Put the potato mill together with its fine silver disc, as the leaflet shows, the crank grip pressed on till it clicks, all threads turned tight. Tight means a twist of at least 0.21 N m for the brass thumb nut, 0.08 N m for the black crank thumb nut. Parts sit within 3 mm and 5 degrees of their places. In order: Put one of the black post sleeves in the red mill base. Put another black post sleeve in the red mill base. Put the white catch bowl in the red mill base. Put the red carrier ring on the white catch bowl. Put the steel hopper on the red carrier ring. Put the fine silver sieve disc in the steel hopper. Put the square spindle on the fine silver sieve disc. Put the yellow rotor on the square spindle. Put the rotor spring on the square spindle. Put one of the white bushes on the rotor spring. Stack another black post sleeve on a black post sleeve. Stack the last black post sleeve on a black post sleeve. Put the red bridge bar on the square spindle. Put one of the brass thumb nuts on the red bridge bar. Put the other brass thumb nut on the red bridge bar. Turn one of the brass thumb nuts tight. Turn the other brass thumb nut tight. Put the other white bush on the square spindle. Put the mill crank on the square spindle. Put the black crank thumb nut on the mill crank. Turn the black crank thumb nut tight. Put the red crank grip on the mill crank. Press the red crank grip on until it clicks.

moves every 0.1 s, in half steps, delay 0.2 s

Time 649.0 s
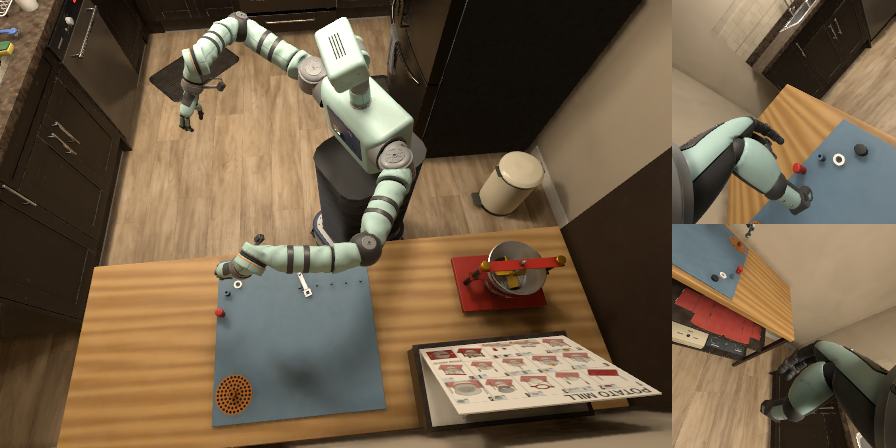C565 R381729450489599510450503413040t513513604i517566605m503565605e414705535 L422755326500600500600500503038t513495597i513425600m505463563e517722335

L480592517500506502500t500497497i500503496
L480592517t500499500i500500499
L480590517500504500500t500493499i501506499m500500499
L480586515500504500500t500498500i500502500m501500500
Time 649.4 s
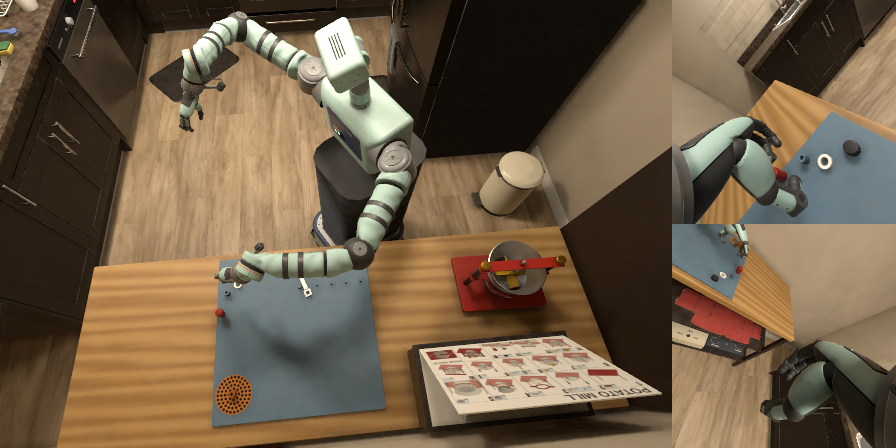C565 R381729450489599510450503413040t513513604i517566605m503565605e414704535 L417776329500600500600500499029t513489591i513433591m505463563e513733337

L486566512t501494499i501506499m500500499
L494544508498502502500t500501500i500498500m500500501e486520512
L500522504
hold
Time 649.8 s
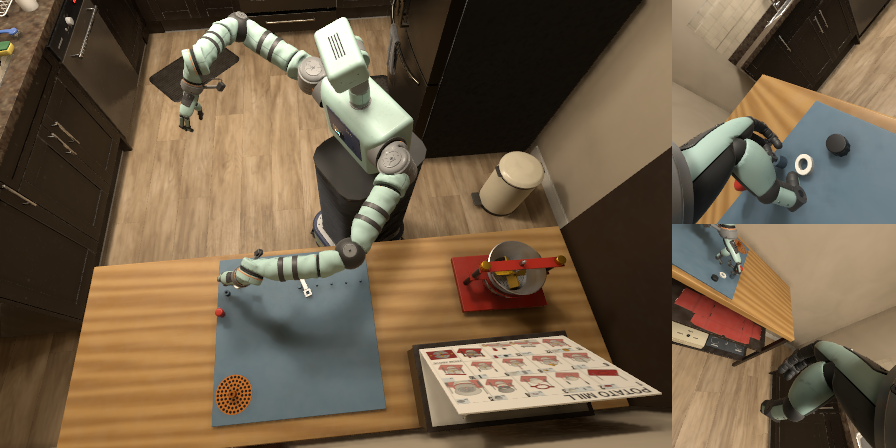C565 R381730450489599510450504413040t513513604i517566605m503565605e414704535 L413792332500600500600500497021t513484590i514437590m505463562e509741340

L504496500i500499501
hold
Lm500500499
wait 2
L502496500
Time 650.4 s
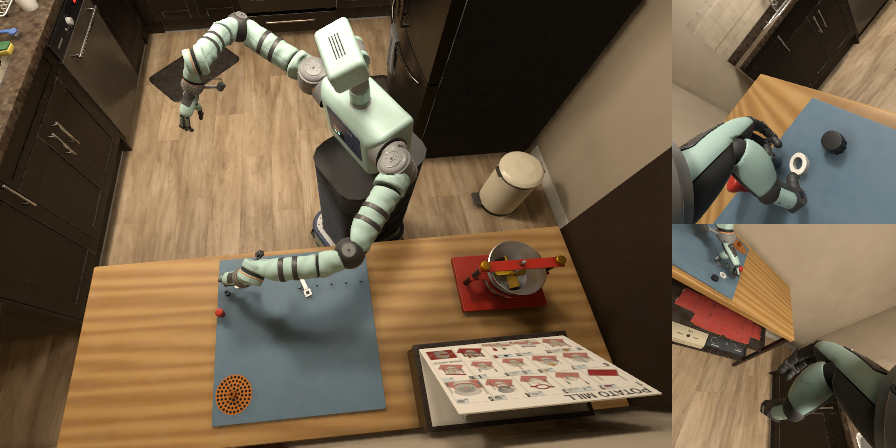C565 R381729450489599510450504413040t513513604i517566605m503565605e414705535 L413793331500600500600500497025t513487590i514434592m505463562e508741340

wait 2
L502512502
L504526504
L504530502
L502526502
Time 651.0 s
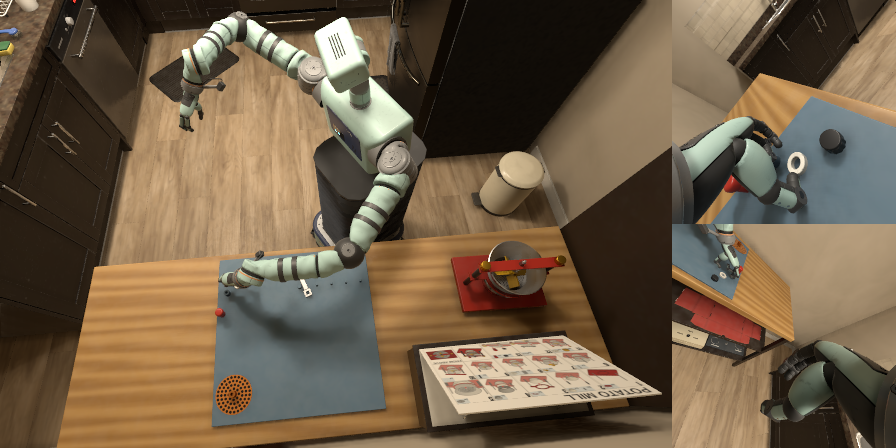C565 R381729450489599510450503413040t513513604i517566605m503565605e414705535 L413796332500600500600500497025t513487590i514434592m505463562e508743341

L502514502
hold
hold
hold
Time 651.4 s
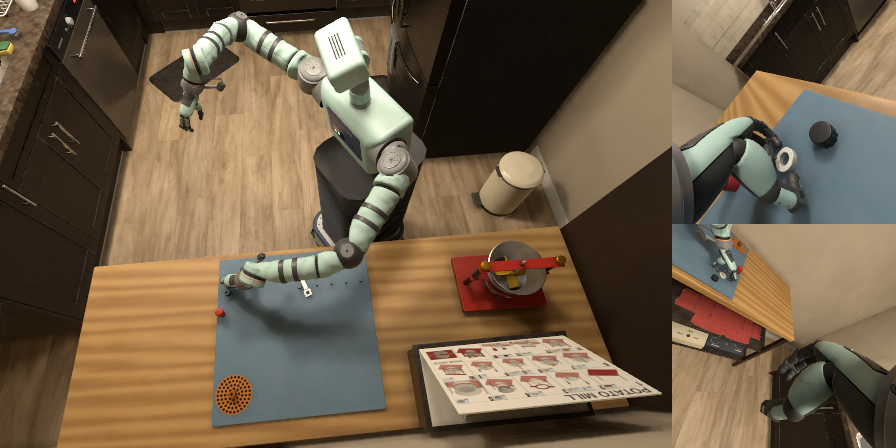C565 R381729450489599510450503413040t513513604i517566605m503565605e414704535 L413800332500600500600500497025t513487590i513435591m505463562e508745342

Li499499500
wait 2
Lt500499500i500501501
Lt501496500i501504501
hold
Li500505500
Lt500498500i500505500
Li500505500
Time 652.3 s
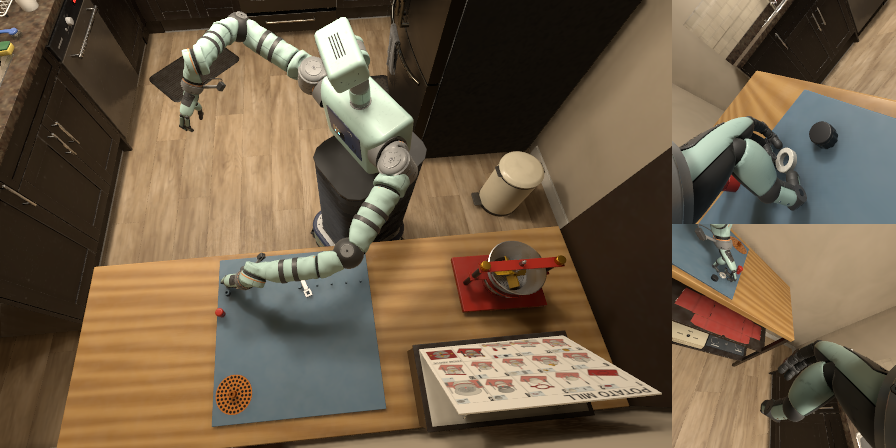C565 R381729450489599510450503413040t513513604i517566605m503565605e414705535 L413800332500600500600500497020t514483590i514437591m505463562e508745342

Lt500498500i501505500
Lt500497500i500504500
Lt500496500i500504501
Lt500499500i500501500
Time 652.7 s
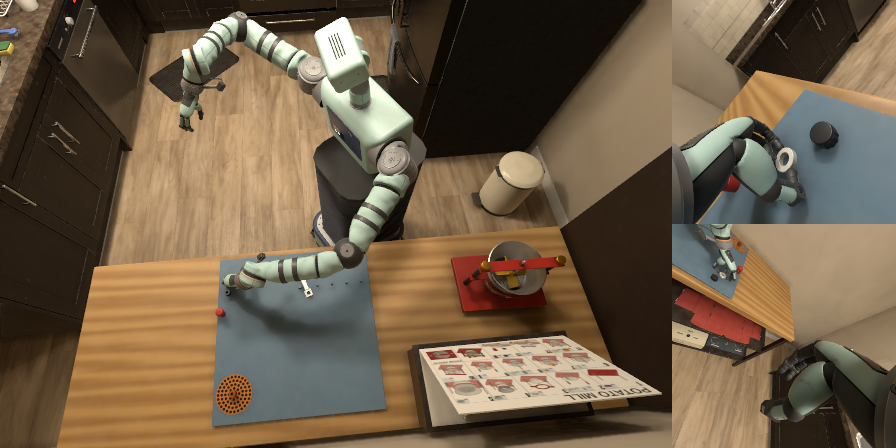C565 R381729450489599510450503413040t513513604i517566605m503565605e414705535 L413800332500600500600500497016t514481590i514443591m505463562e508745342

L504496500t500498499i500503499m500500498
L504484500m500500497
L504464500t501496499i501505499
L508436496500496500500m500500497
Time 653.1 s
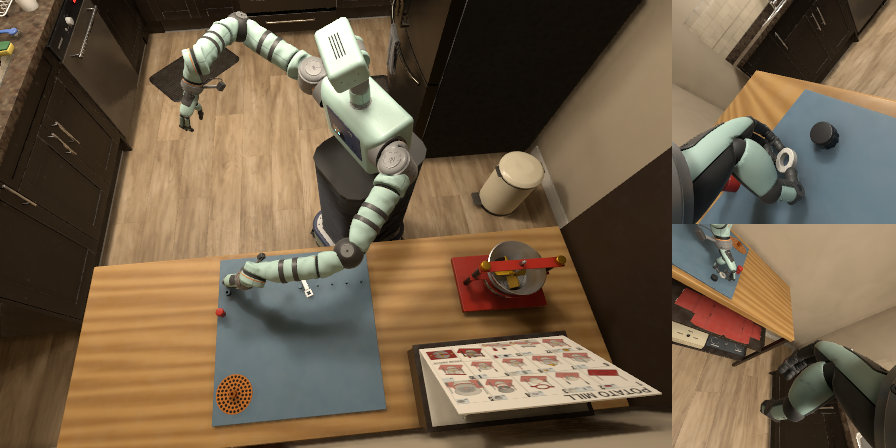C565 R381730450489599510450504413040t513513604i517566605m503565605e414705535 L413799332500600500600500497014t514480590i514444591m505463560e508744341

L516414490502494500500
L522402487502492500500t500497499m500500497
L524400485500492500500
L522400483500492500500
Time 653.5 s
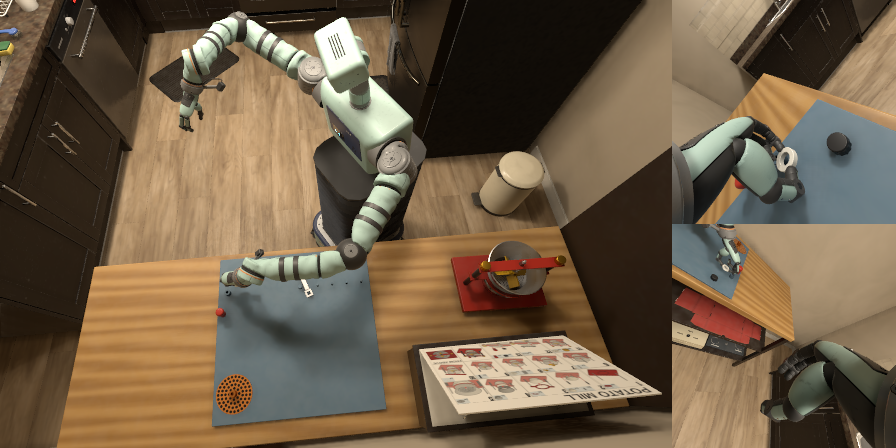C565 R381729450489599510450503413040t513513604i517566605m503565605e414704535 L415785330500600500600500500013t515479591i515444592m505463558e512736337

L522400483500490500500m500500498e512444492
L522398485500490498500
L522398485500492498500
L522402485500492500500
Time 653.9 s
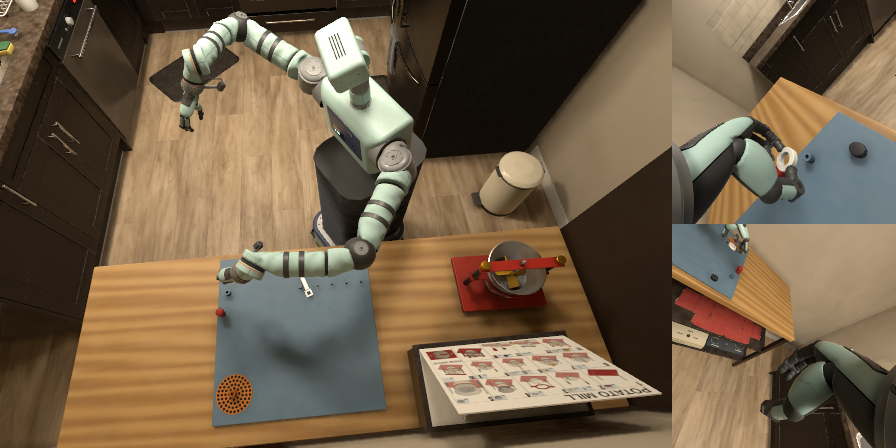C565 R381729450489599510450504413040t513513604i517566605m503565605e414704535 L420763326500600500600500507013t515479591i515444592m505463555e516724335

L522404485500490500500
L520416487500492500500
L516434490500494500500
L510462494
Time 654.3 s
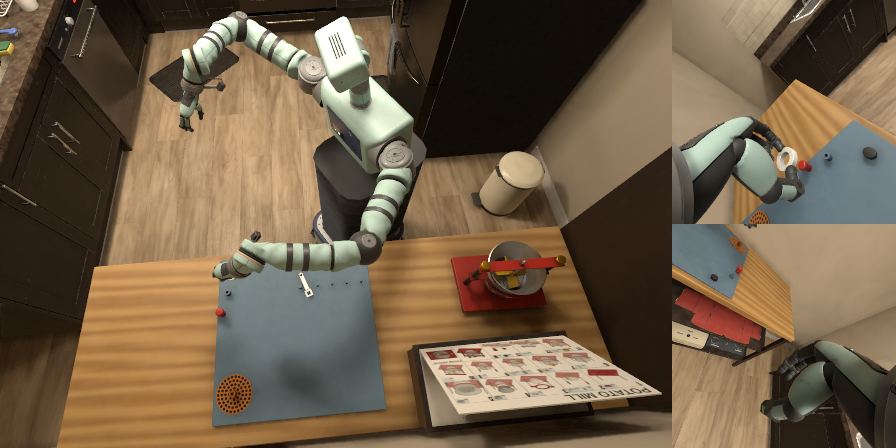C565 R381729450489599510450504413040t513513604i517566605m503565605e414704535 L424742323500600500599500514013t515479591i515444592m505463555e518714335

L504484498
hold
hold
hold
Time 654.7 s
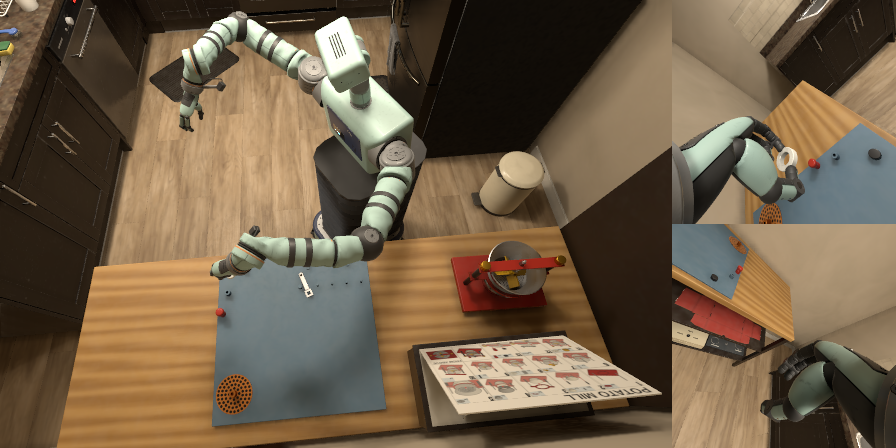C565 R381729450489599510450504413040t513513604i517566605m503565605e414704535 L425735321500600500599500516013t515479591i515444592m505463555e518712336

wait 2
B499500505
B498500514
B498500523
B497501530
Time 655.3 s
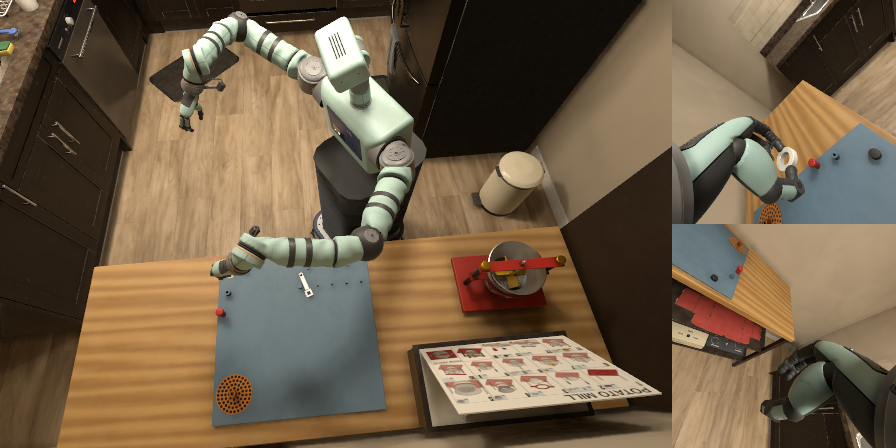C565 R381730448489599510452503412040t513513604i517566605m503565605e413704533 L428735320500600500598500518013t515479591i515444592m505463555e521712336

B496501537
B495501544
B494501552
B494501558
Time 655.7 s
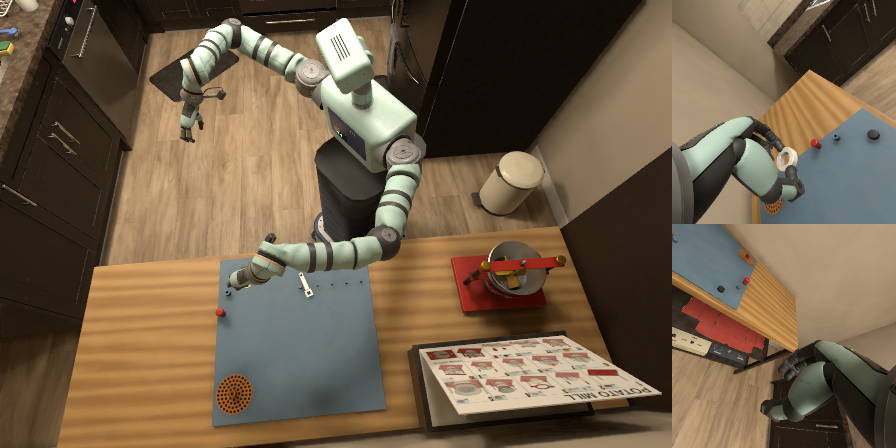C565 R385729435488599509460504408040t513513604i517566605m503565605e408704521 L443735312500600500596500527013t515479591i515444592m505463555e537712337

B493501563
B492502568
Lt499498499i501505497m500499500 B492502572
B492501575
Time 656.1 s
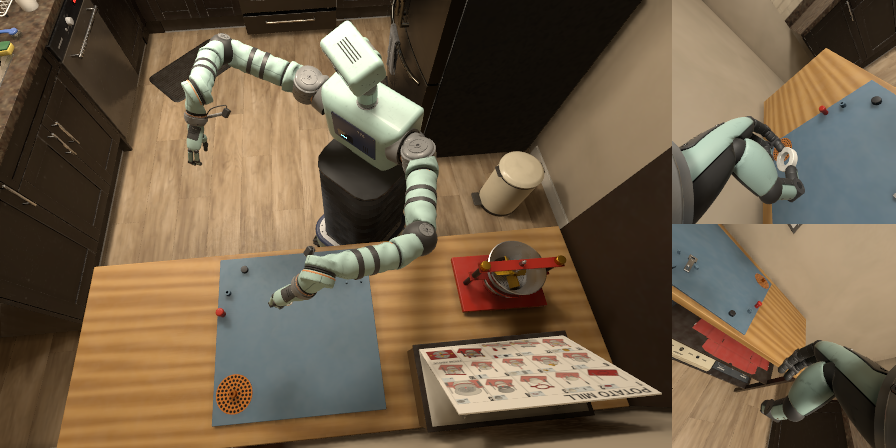C565 R395730411487599507478504403040t513513604i517566605m503565605e402704498 L475735300500600500590500544013t515479591i515444592m505463555e564712342

B492501579
B491502580
B491502581
B491501582
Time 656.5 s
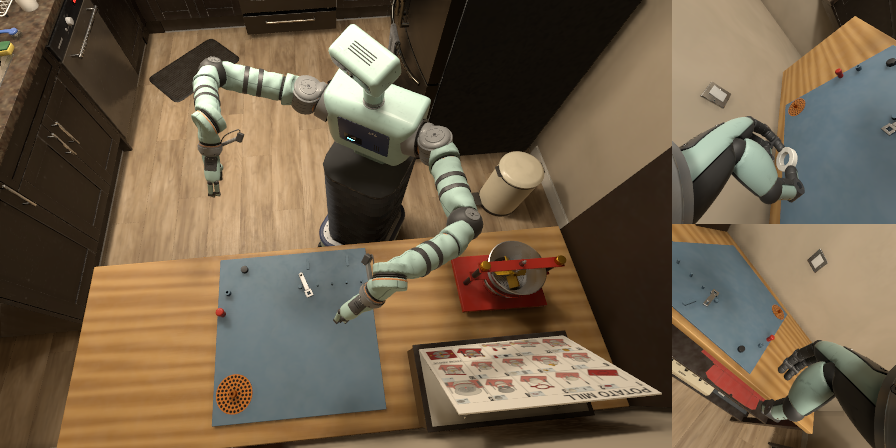C565 R417730380486599503504504400040t513513604i517566605m503565605e400704469 L524735295500600500575500566013t514479591i515444591m505462554e595712356

B491501580
B491501579
B492501576
B492502573
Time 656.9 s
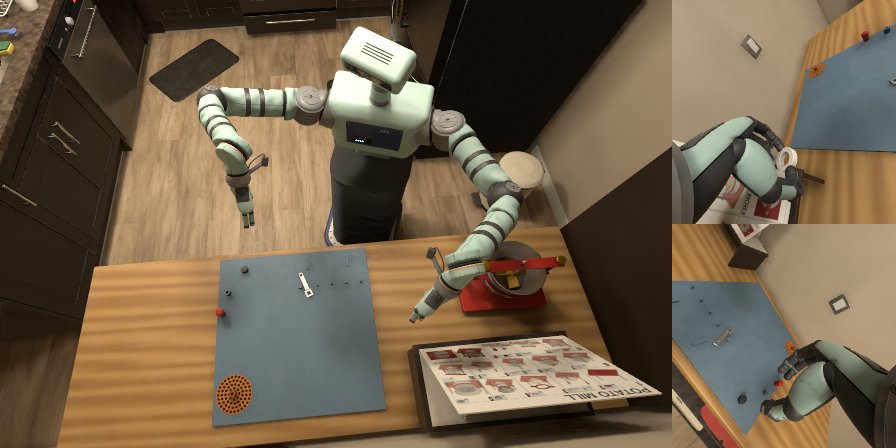C565 R442729359485599500526504403040t513513604i517566605m503565605e406704440 L564735300500600500559500581013t514479591i515444591m505462554e623712379

B492502569
B493501565
B494501560
B494501554
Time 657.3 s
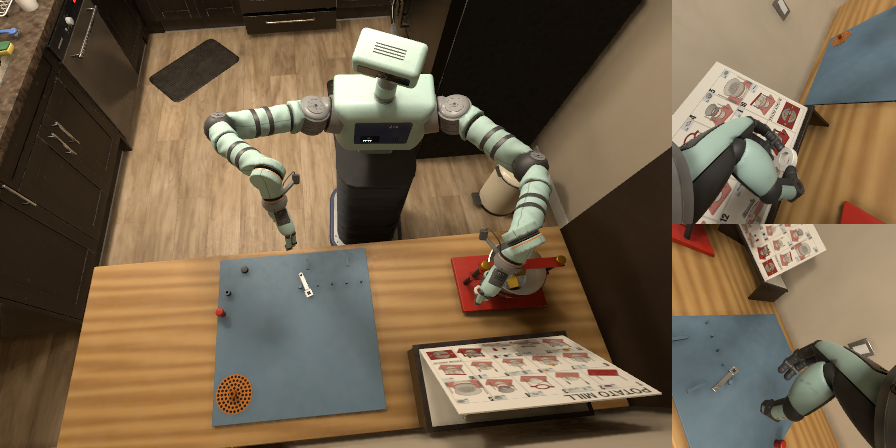C565 R470729345486599497547504412040t513513604i517566605m503565605e417704416 L603735314500600500539500592013t514479591i515444591m505462554e642712403

B495501547
B496501540
B496501533
B497500525
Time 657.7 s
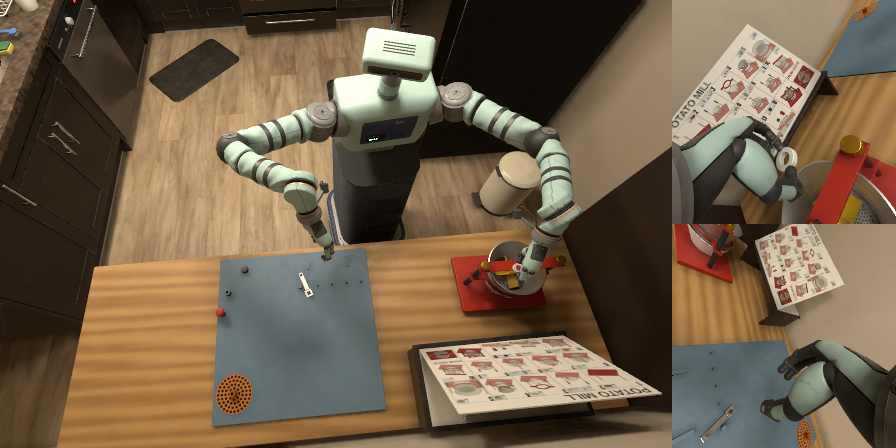C565 R492729338486599494560504420040t513513604i517566605m503565605e428704401 L628735329500600500524500597013t514479591i515444591m505462554e652712422

B498500517
B499500509
hold
hold
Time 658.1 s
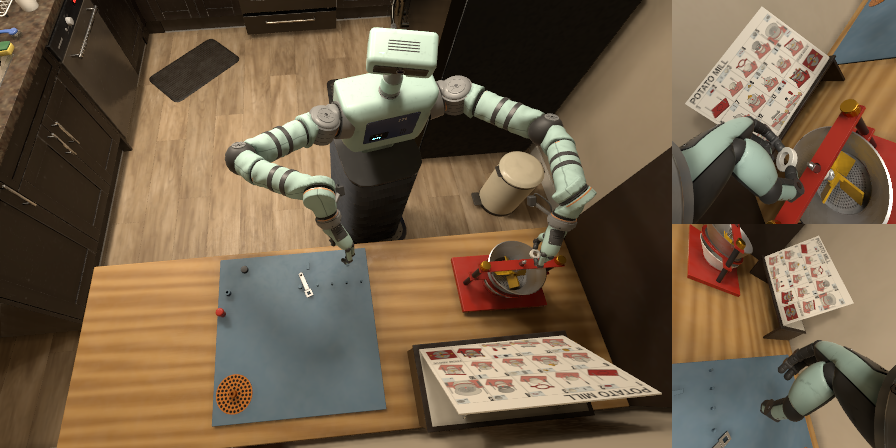C565 R502729337487599493565504424040t513513604i517566605m503565605e432704396 L638735337500600500517500599013t514479591i515444591m505462554e655712429

hold
hold
hold
L490508498500502500500
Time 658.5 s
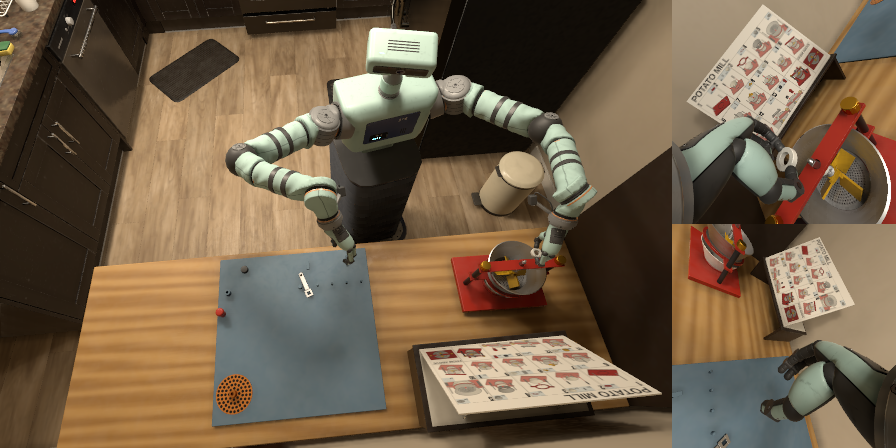C565 R502729337487599493566504425040t513513604i517566605m503565605e432704396 L638735337500600500517500599013t514479591i515444591m505462554e655712429

L482520492
L488530494500502500500
L494536498
L500522502
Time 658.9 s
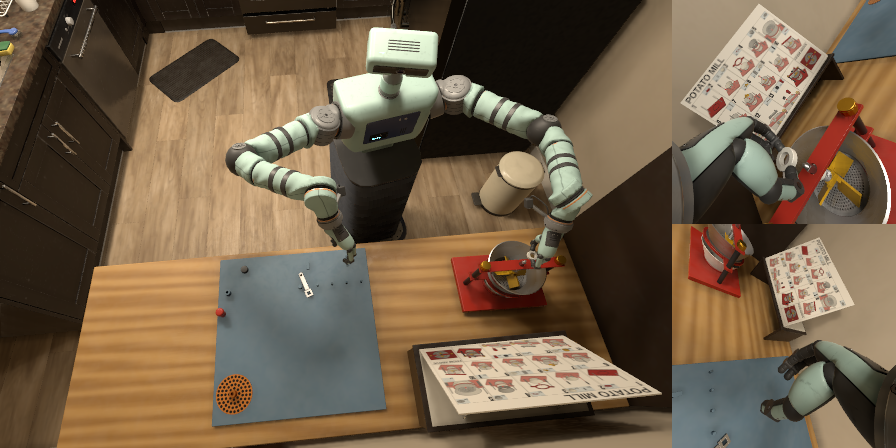C565 R501730337487599493566504425040t513513604i517566605m503565605e432704396 L635741335500600500519500598013t514479591i515444591m505462554e654714428

hold
L500496504
hold
L498498502
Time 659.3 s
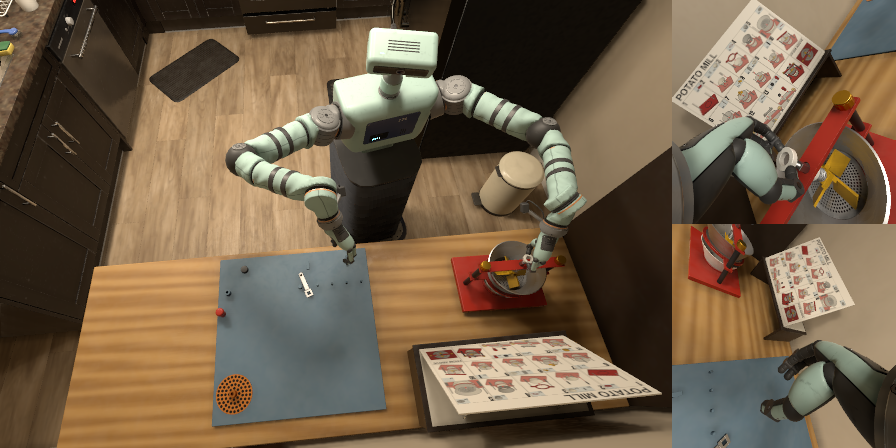C565 R502729337487599493566503425040t513513604i517566605m503565605e432704396 L635743335500600500519500598013t514479591i515444591m505462554e654716428

L500506504
L502514504
L502514504
L500512504
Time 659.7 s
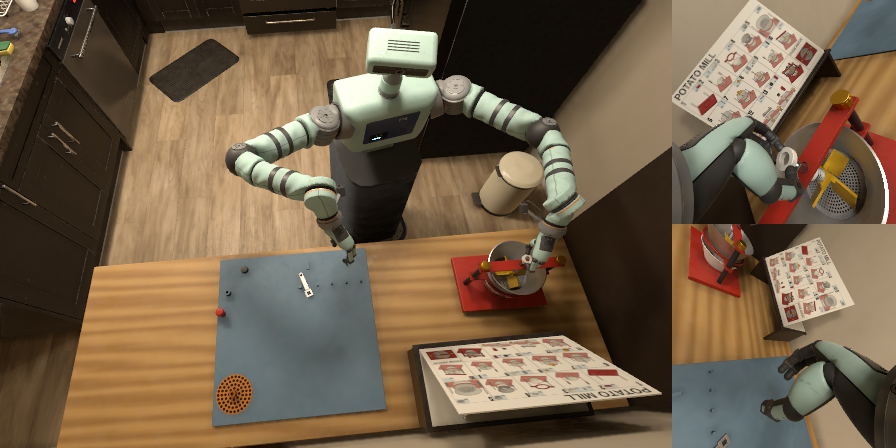C565 R501729337487599493566504425040t513513604i517566605m503565605e432704396 L635745335500600500519500598013t514479591i515444591m505462554e655716428

L500516504
L500520504
L500522504
L500522502
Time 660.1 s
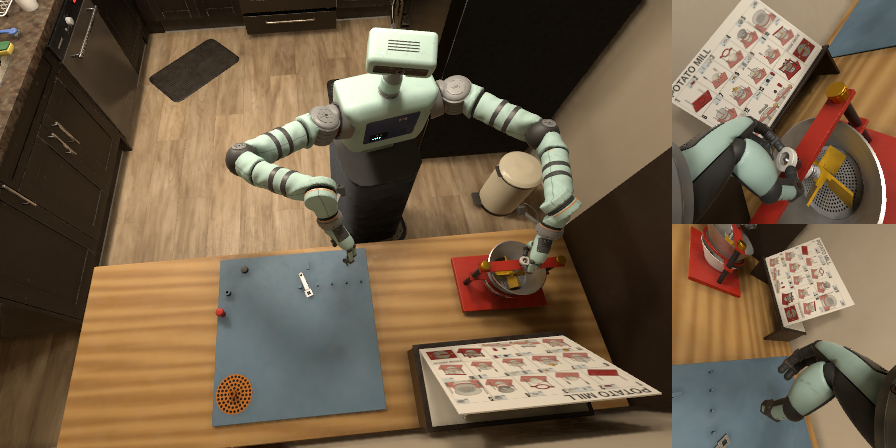C565 R501729337487599493566503425040t513513604i517566605m503565605e432704396 L635749335500600500519500598013t514479591i515444591m505462554e656719429

L500512502
hold
hold
hold
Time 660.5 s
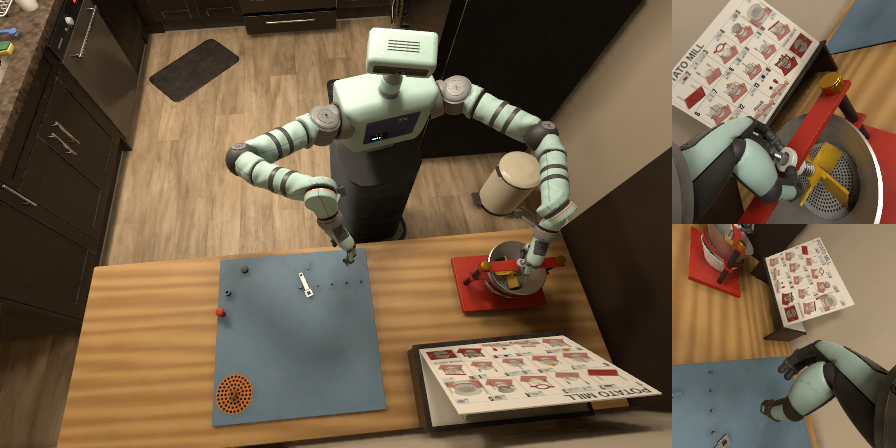C565 R501729337487599493566503425040t513513604i517566605m503565605e432704396 L635753335500600500519500598013t514479591i515444591m505462554e656720429

hold
hold
L502498504
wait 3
Lt499499500i500503499
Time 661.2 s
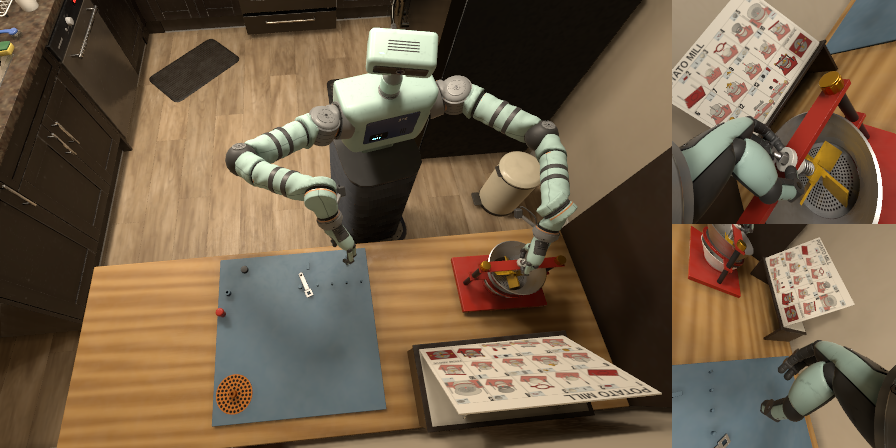C565 R502729337487599493566504425040t513513604i517566605m503565605e432704396 L636753335500600500519500598013t514479591i515444591m505462554e656720429

Lt499500500i500501500
Lt500501500i500499500
Lt500502500i500498500
Lt500503500i500498500
